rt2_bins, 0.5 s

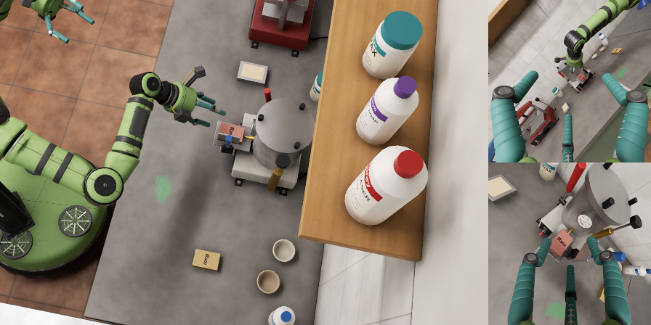R 591 -383 233, 65 -43 -63, 31 -60 73, 64. L 395 -39 372, 36 -93 -7, -91 -33 -26, 102. Camera 175 -919 1608, 27 25 -93, 82 -56 9

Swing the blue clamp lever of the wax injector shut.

0 117 65 129 164 89 120 103 128 128 128 128 128 128 0
